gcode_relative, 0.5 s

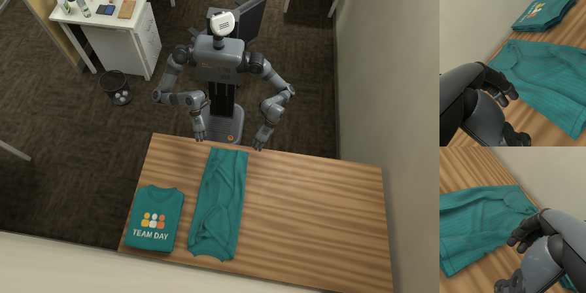R 494 -23 200, 8 3 -100, 93 37 9, 52, tips 17 13 123, 27 81 125, 6 81 124, -16 81 121. L 495 306 199, 9 -5 -99, -92 38 -10, 51, tips 17 -13 123, 27 -80 124, 6 -81 124, -16 -81 121. Base. Camera 1164 199 1557, -41 -7 -91, -17 99 0

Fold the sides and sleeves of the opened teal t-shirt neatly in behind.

T1 G91 G1 X4.1 Y25.3 Z-12.0 A-1.9 B4.1 C10.8 S33.2
T1 M100 (thumb) 0.5 10.6 -0.8
T1 M100 (index) -1.0 -8.3 -0.5
T1 M100 (middle) 0.0 -4.4 0.0
T1 M100 (ring) 0.2 -4.4 0.0
